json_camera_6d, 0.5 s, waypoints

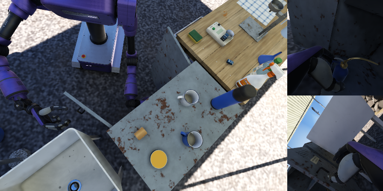R -597 150 1071, 97 -18 19, 23 94 -26, 66, tips 27 35 217, 36 128 219, 7 128 219, -22 129 213, -36 66 95. L 127 159 1639, 54 62 57, -56 77 -31, 113, tips 27 -12 218, 41 -152 220, 11 -150 219, -17 -70 116, -38 -69 104. Camera 1710, 13 -29 -95
{"right": {"position": [-0.597, 0.150, 1.071], "rotation": [0.129, -0.295, -0.947, 0.228, 0.938, -0.261], "gripper": 0.066, "thumb": [0.027, 0.035, 0.217], "index": [0.036, 0.128, 0.219], "middle": [0.007, 0.128, 0.219], "ring": [-0.022, 0.129, 0.213], "little": [-0.036, 0.066, 0.095]}, "left": {"position": [0.127, 0.159, 1.639], "rotation": [0.626, 0.158, -0.763, -0.565, 0.767, -0.305], "gripper": 0.113, "thumb": [0.027, -0.012, 0.218], "index": [0.041, -0.152, 0.220], "middle": [0.011, -0.150, 0.219], "ring": [-0.017, -0.070, 0.116], "little": [-0.038, -0.069, 0.104]}}

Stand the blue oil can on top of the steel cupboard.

{"right": {"position": [-0.596, 0.150, 1.071], "rotation": [0.125, -0.296, -0.947, 0.231, 0.937, -0.262], "gripper": 0.066, "thumb": [0.027, 0.036, 0.217], "index": [0.037, 0.128, 0.219], "middle": [0.007, 0.128, 0.219], "ring": [-0.022, 0.129, 0.213], "little": [-0.036, 0.066, 0.095]}, "left": {"position": [0.146, 0.178, 1.651], "rotation": [0.635, 0.161, -0.755, -0.569, 0.759, -0.317], "gripper": 0.097, "thumb": [0.026, -0.019, 0.218], "index": [0.041, -0.144, 0.220], "middle": [0.011, -0.140, 0.219], "ring": [-0.017, -0.070, 0.116], "little": [-0.037, -0.069, 0.104]}}
